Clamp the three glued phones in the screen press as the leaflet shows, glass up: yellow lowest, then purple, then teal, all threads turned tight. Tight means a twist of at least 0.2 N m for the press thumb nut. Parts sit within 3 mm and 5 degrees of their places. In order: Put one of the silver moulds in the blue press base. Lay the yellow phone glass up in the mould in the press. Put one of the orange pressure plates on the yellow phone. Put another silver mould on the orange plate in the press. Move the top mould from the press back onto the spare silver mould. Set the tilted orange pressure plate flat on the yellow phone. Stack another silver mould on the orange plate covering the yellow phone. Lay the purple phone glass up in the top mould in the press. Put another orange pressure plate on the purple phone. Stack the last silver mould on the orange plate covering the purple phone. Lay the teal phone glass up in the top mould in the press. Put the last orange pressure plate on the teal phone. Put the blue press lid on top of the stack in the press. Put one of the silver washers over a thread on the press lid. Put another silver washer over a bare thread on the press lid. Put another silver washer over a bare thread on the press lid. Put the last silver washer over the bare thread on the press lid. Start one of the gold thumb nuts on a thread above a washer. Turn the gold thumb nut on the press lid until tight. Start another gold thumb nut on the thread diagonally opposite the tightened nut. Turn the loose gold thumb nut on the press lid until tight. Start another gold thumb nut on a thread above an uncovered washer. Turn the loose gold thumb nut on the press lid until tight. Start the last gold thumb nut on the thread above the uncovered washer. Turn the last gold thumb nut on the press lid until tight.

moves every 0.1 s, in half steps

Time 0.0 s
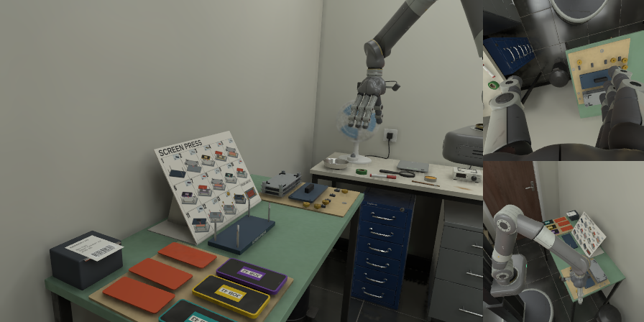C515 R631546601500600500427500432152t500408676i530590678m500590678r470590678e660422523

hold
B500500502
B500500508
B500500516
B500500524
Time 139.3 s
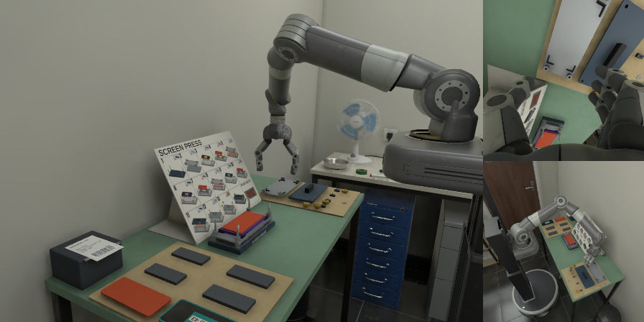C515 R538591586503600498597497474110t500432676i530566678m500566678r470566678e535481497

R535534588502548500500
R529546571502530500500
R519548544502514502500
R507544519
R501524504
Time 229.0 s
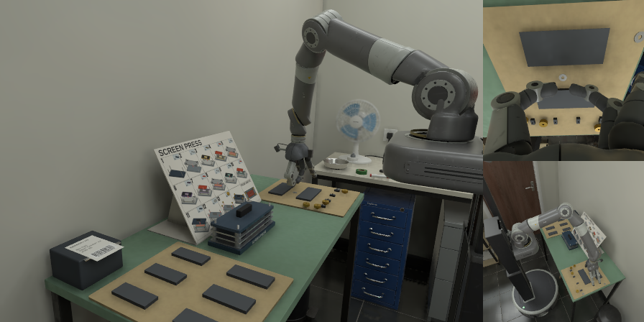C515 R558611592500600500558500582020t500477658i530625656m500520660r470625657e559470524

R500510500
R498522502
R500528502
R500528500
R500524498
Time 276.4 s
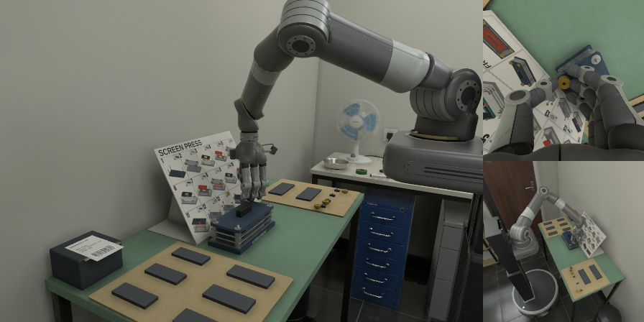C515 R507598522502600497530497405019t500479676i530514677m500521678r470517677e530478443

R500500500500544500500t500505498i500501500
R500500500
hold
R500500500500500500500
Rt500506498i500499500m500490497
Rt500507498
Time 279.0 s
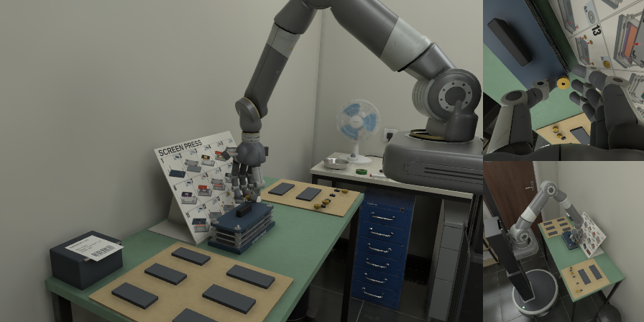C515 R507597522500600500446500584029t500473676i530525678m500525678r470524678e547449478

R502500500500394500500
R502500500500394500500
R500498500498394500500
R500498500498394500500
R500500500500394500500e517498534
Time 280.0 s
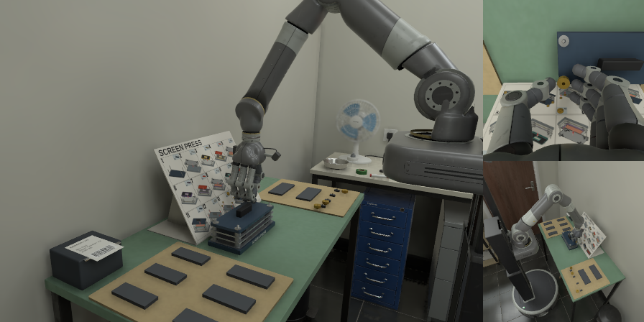C515 R507597522500600500453500412029t500473676i530525678m500525678r470524678e559447500

R500502500500396500500
R500502500500408500500
R502500500500426500500
R500500500500458500500
R500500500
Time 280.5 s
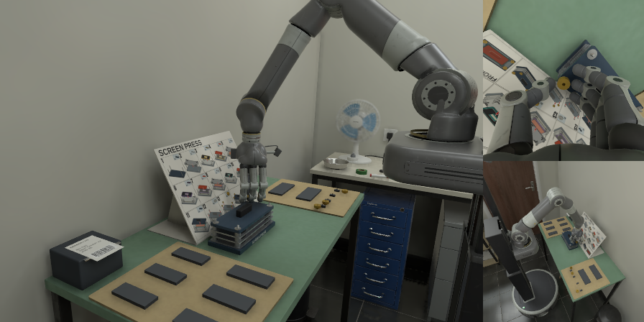C515 R507598522500600500518500402029t500473676i530525678m500525678r470524678e564448508

hold
R500500500500500500500
hold
hold
Rt500505500i500496500m500496500r500496500
hold
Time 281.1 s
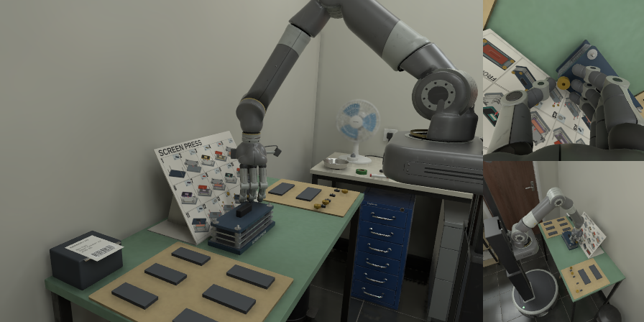C515 R507598522500600500518500402026t500475676i530523678m500524678r470523678e564448508

Ri500496500m500496500r500496500
Rt500503500i500497500m500496500r500497500
Rt500506498i500498499m500498499r500498499
Rt500512495i500495498m500495498r500495498
R500500500500518500500t500515494i500494498m500493498r500494498e492498489
R500500498500550500500t500512495i500496499m500493498r500496499
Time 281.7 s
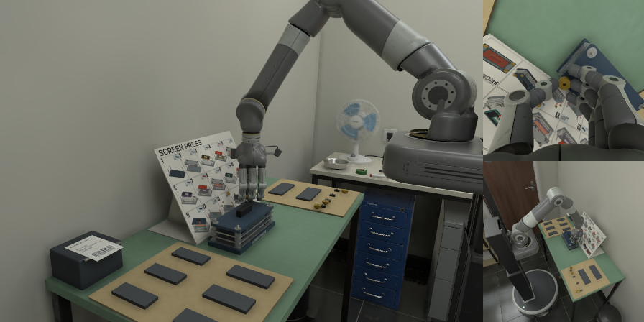C515 R507598522500600500507500400019t500480675i530515676m500522678r470515676e563448507

R499498496500580500500t500511496i500497499m500491497r500497499
R499498496500602500500t500510497r500499500
R499500496500610500500t500509497i500499500m500491498
R499500496500612500500i500500501m500492498
R498498498500614500500t500508497i500501501r500501501
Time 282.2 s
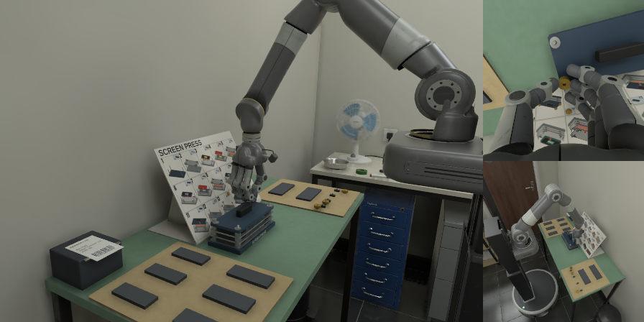C515 R508598522500600500420500440019t500480675i530514676m500522678r470514676e558447498

R498500498500614500500t500507498m500493498
R498500498500614500500t500506498i500501500r500502500e475502453
R498500498500614500500i500502500m500494498r500501500
R498500500500612500500t500505498r500501500
R498500500500612500500
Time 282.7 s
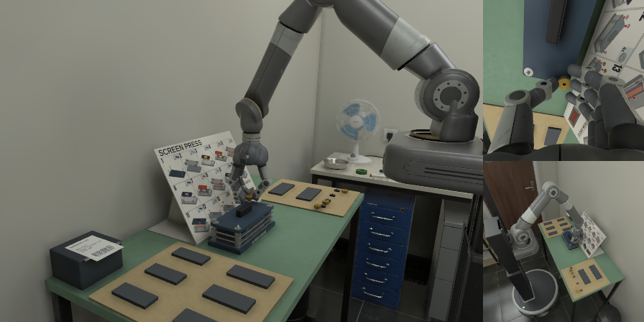C515 R508598522500600499410500543020t500479675i530516676m500522678r470516676e552448487

R498500500502614500500
R498500500502612500500t500507498
R500500502500610500500i500499500
R500500502500612500500m500493498
R500500502500612500500
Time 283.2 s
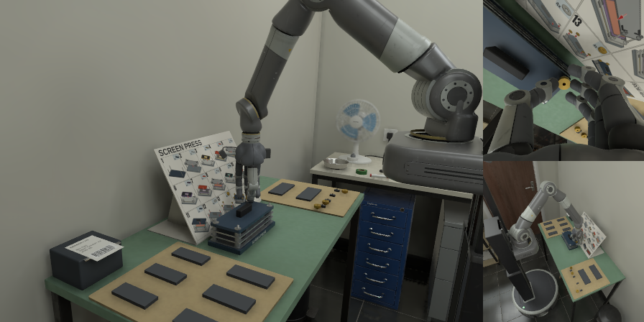C515 R507598522500600499498501600020t500479675i530516676m500522678r470516676e545451475

R500500502502610500500e474522447
R500500502502610500500
R502500502500612500500m500494498
R502500502500612500500t500506498
R502500502500612500500i500501500
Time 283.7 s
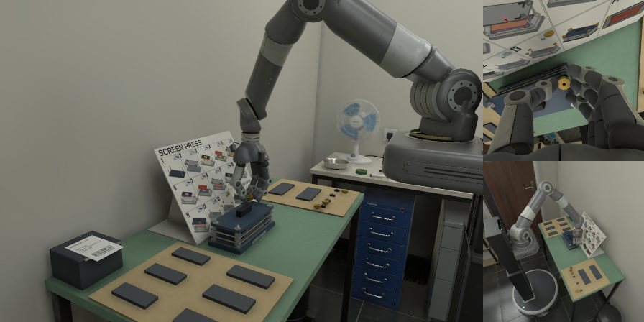C515 R507598522500600500587500549020t500479676i530515676m500522678r470516676e539457461

R502500500500612498500
R502500500500612498500
R502502500502610500500
R504500499502612500500
R504500499500610500500e481550454
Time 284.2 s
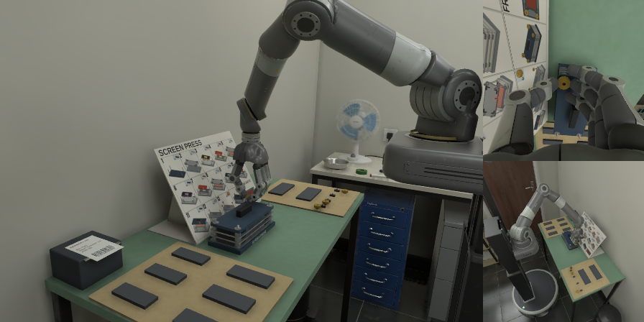C515 R507598522500600500583500445020t500479676i530516676m500522678r470516676e533468448

R502502500500608500500
R502500498500602500500
R502500498498590500500
R502502498498564500500
R502500498500530498500
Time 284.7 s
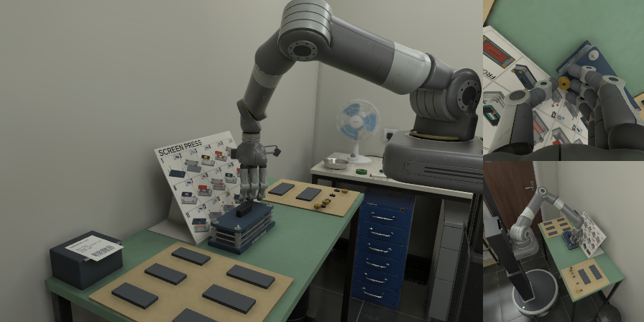C515 R507598522500600500519500402020t500479676i530516676m500522678r470516676e530480439

hold
hold
R500498498500480500500t500505498m500495499
R500498498500456500500t500502499m500498499
R502498498498428500500t500499500i500501500m500501500
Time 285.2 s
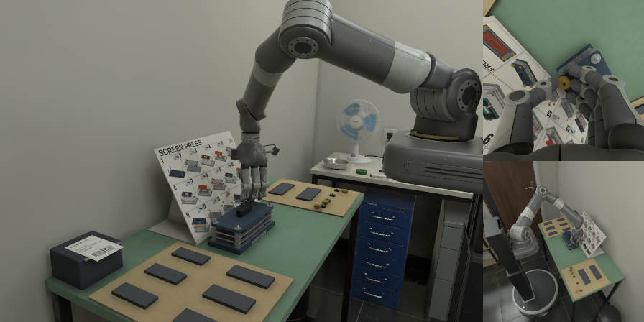C515 R507598522500600500539500408021t500478676i530516676m500522678r470516676e530479440

R502498498498404500500t500498500i500502500m500502500r500502500
R500498498500392500500t500497500i500504500m500504500r500504500
R500498498500390500500t500497500i500504500m500504500r500504500
R500500498500392500500m500502500r500503500
R500500502500392500500i500502500m500499500r500503500
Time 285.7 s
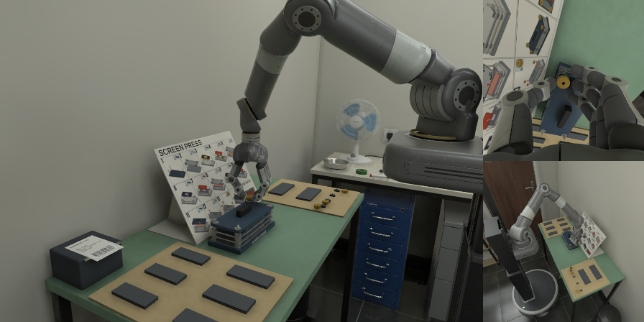C515 R507598522500600500597500475029t500474676i530520676m500526678r470520676e534466450

R500498502500392500500t500499500i500503501m500499500r500504501
R500498500500394500500i500503501r500504501
R500498500500394500500t500499500i500503501r500503501
R500498500500394500500i500502501r500502501
R500500500500394500500
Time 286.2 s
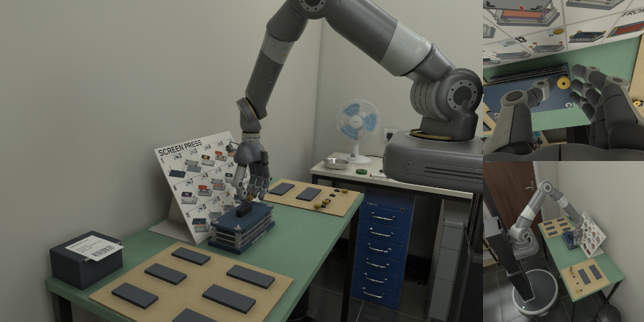C515 R507598522500600500562500578029t500473676i530524678m500525678r470524678e540456463

R500500500500394500500e520478542
R500500500498394500500
R500498500498394500500
R500498502500394500500
R502500502500394500500
